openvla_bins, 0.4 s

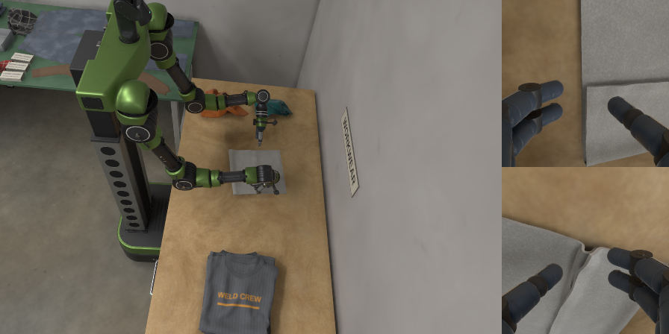R 64 103 1838, -24 42 87, -85 34 -40, 41, tips 0 -30 145, 12 28 147, -12 28 146. L 46 -146 1995, -7 73 68, 0 68 -73, 40, tips 0 29 145, 12 -28 147, -12 -28 146. Base. Camera 2432, 10 -56 -82

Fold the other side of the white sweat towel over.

152 119 121 118 137 121 82 128 128 128 128 128 128 128 128 128 148 122 122 144 107 106 82 128 128 128 128 128 128 128 128 128 128 128 128
